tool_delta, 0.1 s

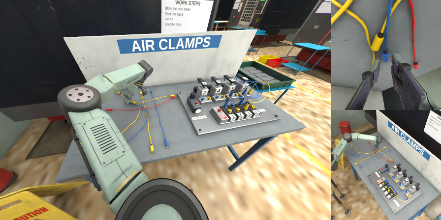R -248 455 578, -56 83 0, -34 -23 -91, 23. Base. Head -4 44. Camera 493, 0 69 72, 100 0 0

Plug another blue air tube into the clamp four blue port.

R503499510500500500500 B500500500
